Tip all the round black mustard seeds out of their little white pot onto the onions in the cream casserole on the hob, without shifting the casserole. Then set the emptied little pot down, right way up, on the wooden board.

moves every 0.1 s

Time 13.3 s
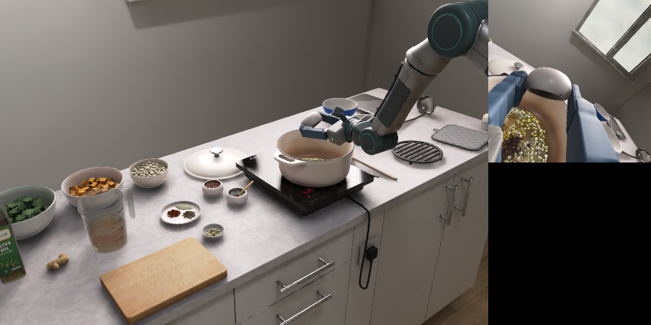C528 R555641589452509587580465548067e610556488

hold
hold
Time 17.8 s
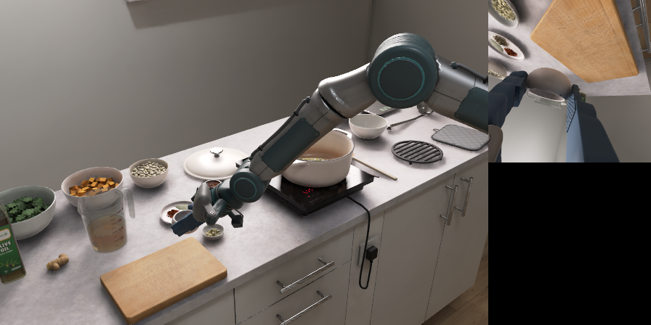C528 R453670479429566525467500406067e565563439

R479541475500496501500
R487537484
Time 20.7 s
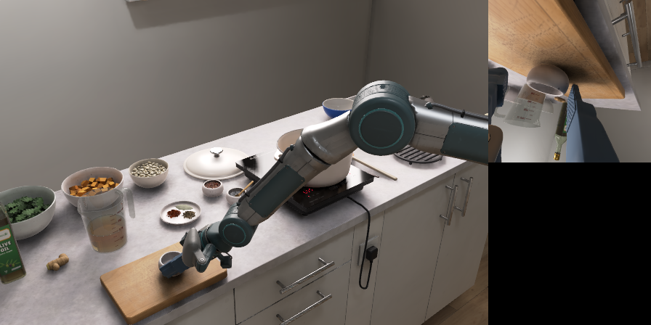C528 R447688469428566522471500404090e558580436

R518468491
R524465490
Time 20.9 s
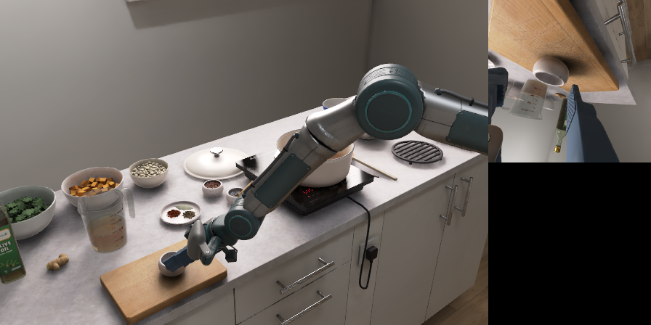C528 R451682467428566522471500404090e560573435

R529463490
R530465490
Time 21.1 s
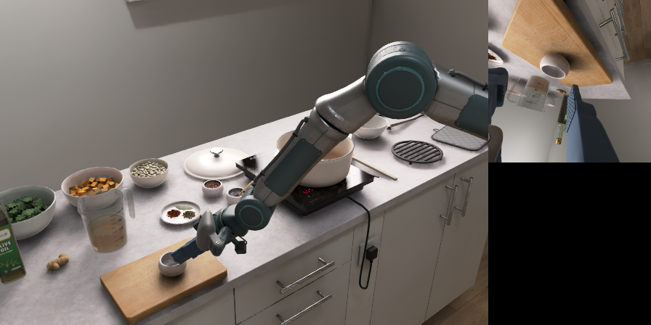C528 R457674465428566522471500404090e563563434

R527472492
R521480494
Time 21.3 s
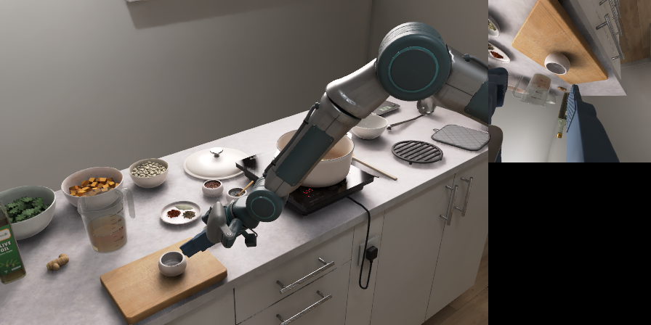C528 R463669464428566522471500404090e567555433

R511489497
hold
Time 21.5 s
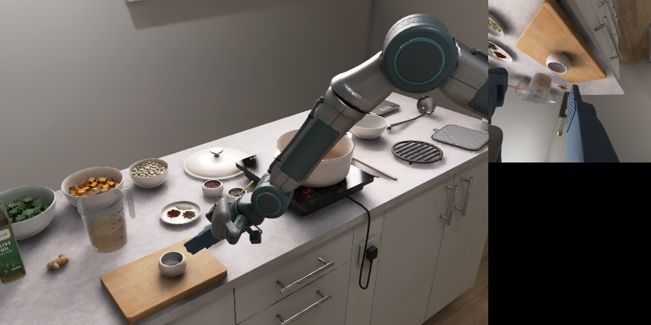C528 R464668463428566522471500404090e568552432

R501499499
hold
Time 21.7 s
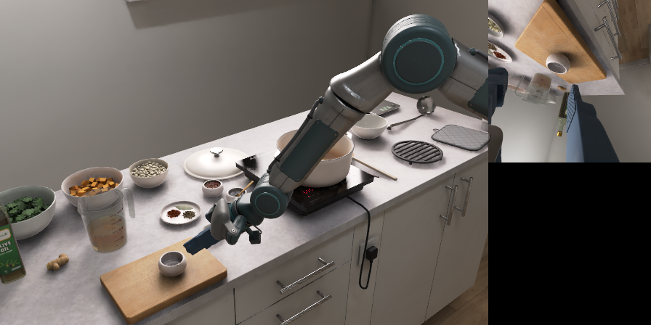C528 R464668463428566522471500404090e568552432

hold
hold
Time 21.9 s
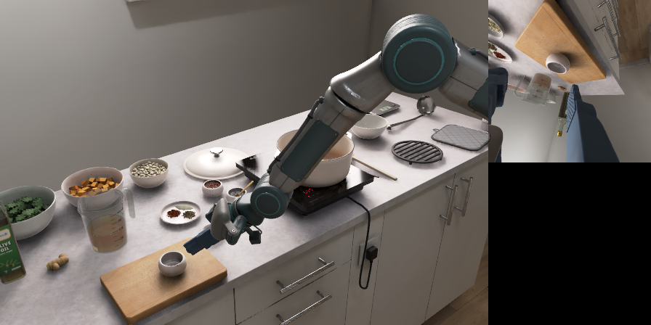C528 R464668463428566522471500404090e568552432

hold
hold
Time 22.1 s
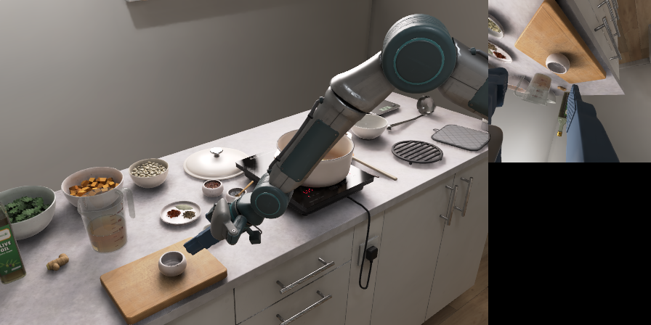C528 R464668463428566522471500404090e568552432

hold
hold
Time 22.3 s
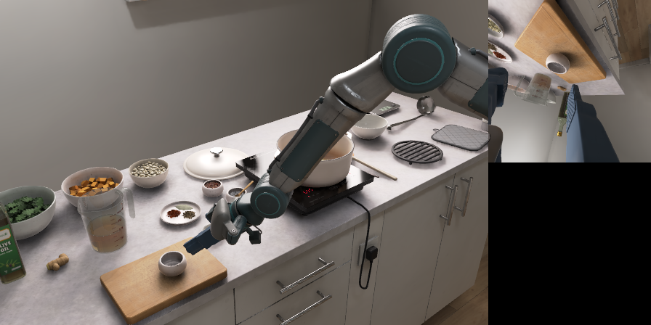C528 R464668463428566522471500404090e568552432

done
